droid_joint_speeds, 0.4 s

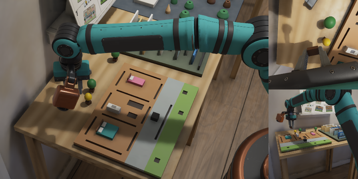R joints 1 28 74 0 77 -104, 933 -21 841, 0 0 -100, -98 -21 0, 31. Camera 702 810 1830, 2 -66 -75, -99 -9 5

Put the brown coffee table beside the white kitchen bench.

[-0.05, -0.39, 0.57, -0.01, -0.18, 0.64, 1.00]
